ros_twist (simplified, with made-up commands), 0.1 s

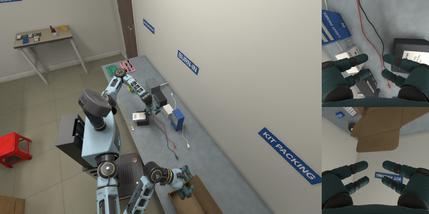R 464 -388 392, 77 -27 -58, 24 96 -14, 25, tips 19 -20 109, 19 20 109, -19 20 109, -19 -20 109. L 401 230 151, 23 1 -97, -96 13 -23, 25, tips 19 21 109, 19 -21 109, -19 -20 109, -19 21 109. Base. Camera 276 -488 1146, 16 61 -78, 97 -23 2

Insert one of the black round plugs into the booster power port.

right_twist: {linear: {x: -0.002, y: 0.035, z: 0.012}, angular: {x: -0.03, y: 0.00, z: 0.00}}
right_gripper: {position: 0.025}
right_thumb: {thumb_x: 0.000, thumb_y: 0.000, thumb_z: 0.000}
right_index: {index_x: 0.000, index_y: 0.000, index_z: 0.000}
right_middle: {middle_x: 0.000, middle_y: 0.000, middle_z: 0.000}
right_ring: {ring_x: 0.000, ring_y: 0.000, ring_z: 0.000}
left_twist: {linear: {x: -0.002, y: 0.028, z: -0.006}, angular: {x: -0.03, y: 0.00, z: 0.00}}
left_gripper: {position: 0.026}
left_thumb: {thumb_x: 0.000, thumb_y: 0.000, thumb_z: 0.000}
left_index: {index_x: 0.000, index_y: 0.000, index_z: 0.000}
left_middle: {middle_x: 0.000, middle_y: 0.000, middle_z: 0.000}
left_ring: {ring_x: 0.000, ring_y: 0.000, ring_z: 0.000}
cmd_vel: {linear: {x: -0.016, y: 0.061}, angular: {z: 0.01}}
